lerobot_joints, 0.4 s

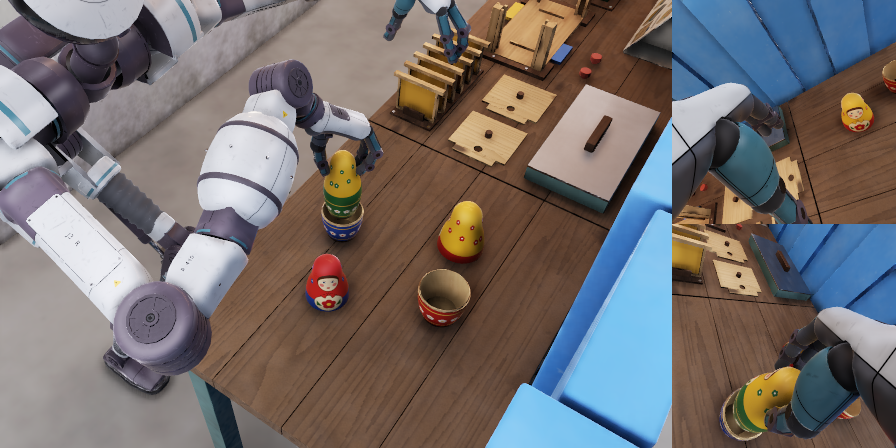R joints 118 20 -73 123 59 -88 57, 578 165 204, 2 -2 -100, 76 65 0, 48, tips 22 20 154, 34 88 155, 9 89 154. L joints 83 71 -10 122 75 -101 34, 614 426 341, 0 0 -100, -100 0 0, 119, tips 21 13 152, 30 -130 154, 6 -130 154. Torso joints 291. Camera 1009 -664 1135, -31 57 -77, 88 48 0
{"right_j1.pos": 117.5, "right_j2.pos": 20.0, "right_j3.pos": -72.8, "right_j4.pos": 123.3, "right_j5.pos": 58.7, "right_j6.pos": -88.3, "right_j7.pos": 57.3, "right_grip.pos": 40, "right_thumb_x.pos": 21.6, "right_thumb_y.pos": 20.5, "right_thumb_z.pos": 153.6, "right_index_x.pos": 33.9, "right_index_y.pos": 88.5, "right_index_z.pos": 154.5, "right_middle_x.pos": 8.8, "right_middle_y.pos": 88.6, "right_middle_z.pos": 154.2, "left_j1.pos": 83.4, "left_j2.pos": 71.2, "left_j3.pos": -10.0, "left_j4.pos": 122.1, "left_j5.pos": 74.8, "left_j6.pos": -100.8, "left_j7.pos": 34.1, "left_grip.pos": 100, "left_thumb_x.pos": 21.4, "left_thumb_y.pos": 13.5, "left_thumb_z.pos": 151.9, "left_index_x.pos": 30.0, "left_index_y.pos": -129.6, "left_index_z.pos": 153.6, "left_middle_x.pos": 5.8, "left_middle_y.pos": -130.1, "left_middle_z.pos": 154.5, "t1.pos": 290.7}

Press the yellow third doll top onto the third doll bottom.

{"right_j1.pos": 113.4, "right_j2.pos": 21.0, "right_j3.pos": -76.8, "right_j4.pos": 124.0, "right_j5.pos": 52.7, "right_j6.pos": -85.3, "right_j7.pos": 57.8, "right_grip.pos": 27, "right_thumb_x.pos": 21.3, "right_thumb_y.pos": 33.0, "right_thumb_z.pos": 151.9, "right_index_x.pos": 33.0, "right_index_y.pos": 83.7, "right_index_z.pos": 153.6, "right_middle_x.pos": 9.2, "right_middle_y.pos": 80.8, "right_middle_z.pos": 152.1, "left_j1.pos": 83.3, "left_j2.pos": 71.2, "left_j3.pos": -9.9, "left_j4.pos": 122.2, "left_j5.pos": 74.8, "left_j6.pos": -100.7, "left_j7.pos": 34.1, "left_grip.pos": 100, "left_thumb_x.pos": 21.3, "left_thumb_y.pos": 13.5, "left_thumb_z.pos": 151.9, "left_index_x.pos": 30.0, "left_index_y.pos": -129.6, "left_index_z.pos": 153.6, "left_middle_x.pos": 5.8, "left_middle_y.pos": -130.1, "left_middle_z.pos": 154.5, "t1.pos": 291.1}
